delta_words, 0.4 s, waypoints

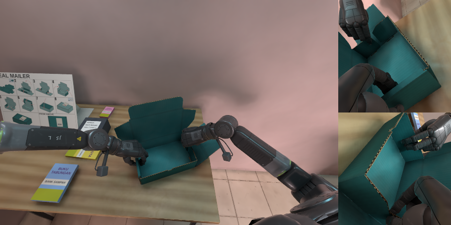R 85 561 393, -11 88 45, -97 -1 -22, 0, tips 15 41 123, 17 52 125, 6 45 62, -10 43 56, -22 42 51. L -135 569 300, 0 100 3, -95 1 -30, 11, tips 16 -38 124, 23 -64 125, 6 -64 124, -10 -43 53, -22 -42 51. Base. Camera 613, 0 68 73, 100 0 0

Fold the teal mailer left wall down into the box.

R down 3 tipnear 1 open 1t509528486i506472484m500500500r500500500l500500500 L left 4 down 12 near 4 tipnear 1 open 12t500511501i500499500m500499501r500504513l500502506 B500500501
